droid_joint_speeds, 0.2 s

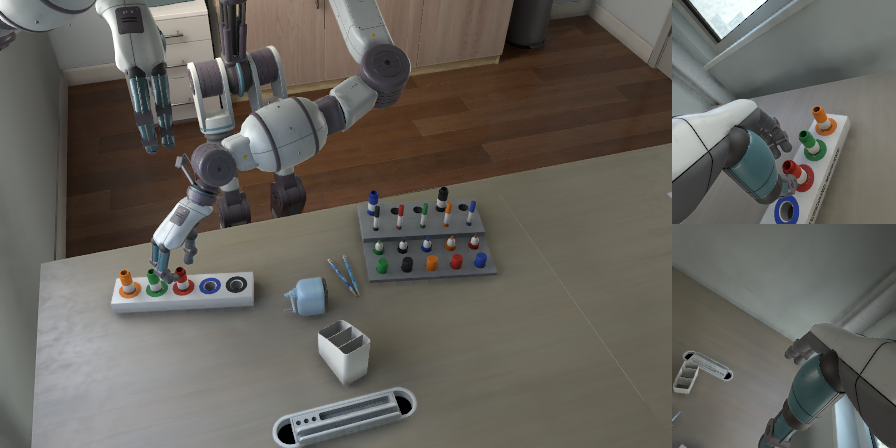R joints 100 55 -58 100 -115 96 -134, 731 -339 1367, 0 0 -100, 99 -17 0, 119, tips 21 -14 152, 30 130 154, 6 130 155. L joints 76 3 -94 86 41 -48 36, 575 -351 861, 3 -6 -100, -53 85 -6, 35, tips 21 -30 153, 34 -86 154, 9 -86 154. Torso joints 543. Camera 1579 -429 1932, -64 30 -70, 41 91 1

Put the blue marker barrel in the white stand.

[0.00, -0.01, 0.00, 0.00, -0.01, 0.01, 0.01, 0.00, 0.000, 0.000, 0.000, 0.000, 0.000, 0.000, 0.000, 0.000, 0.000, 0.15, 0.32, 0.08, 0.49, 0.11, -0.18, 0.05, 0.70, 0.000, 0.000, 0.000, 0.000, 0.000, 0.000, 0.000, 0.000, 0.000, 0.001]
